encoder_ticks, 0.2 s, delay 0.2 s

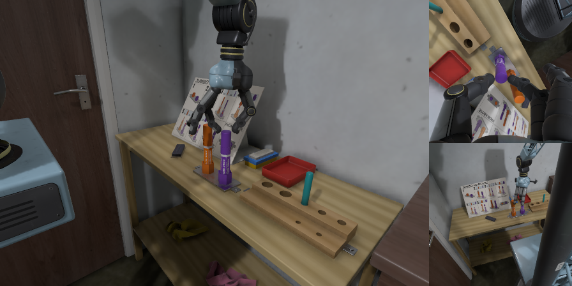R joints 24 21 26 121 -12 42 -130, 588 -14 987, -2 2 -100, -76 65 3, 28, tips 0 -25 175, 30 95 176, 0 26 178, -30 106 172. Torso joints 497. Camera 134 -455 1179, 63 69 -36, 74 -67 1
2323,2292,2344,3424,1908,2522,574,28,0,-25,175,30,95,176,0,26,178,-30,106,172,497

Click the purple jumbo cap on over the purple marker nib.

2369,2180,2378,3422,1982,2624,511,59,0,-42,176,30,121,160,0,40,178,-30,123,158,497
